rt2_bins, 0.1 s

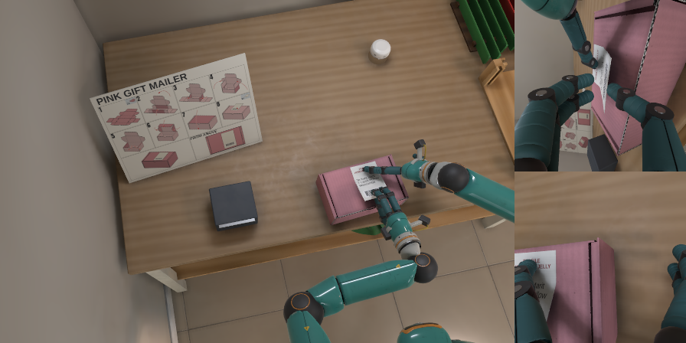R 600 -213 862, 56 21 -80, -6 -95 -29, 126, tips 0 -85 139, 12 88 138, -12 88 138. L 514 -119 916, 91 -6 -42, -42 2 -91, 15, tips 0 17 145, 12 -15 147, -12 -15 147. Base. Camera 281 317 2146, 32 -12 -94, -35 -94 0

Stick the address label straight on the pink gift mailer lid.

0 127 128 131 123 130 128 0 128 128 127 128 128 128 128 128 128 128 128 128 128 128 128 225 128 128 128 128 128 128 128 128 128 128 128 128
